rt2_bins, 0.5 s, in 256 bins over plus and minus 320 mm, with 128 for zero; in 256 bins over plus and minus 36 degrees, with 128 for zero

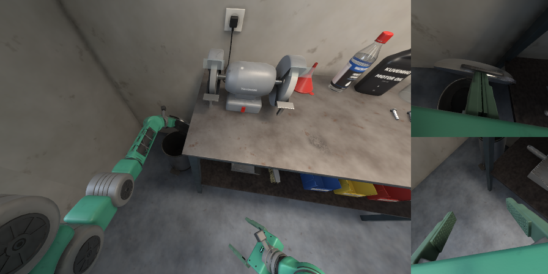R 328 -64 679, -8 60 -79, 99 14 1, 104. L 482 667 583, 65 36 -67, 49 -87 0, 0. Base. Head 49 58. Camera 245 52 1329, 35 41 -85, 76 -65 0

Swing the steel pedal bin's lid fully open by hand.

0 128 128 128 128 128 128 0 147 139 130 130 125 128 255 128 128 128 128 128
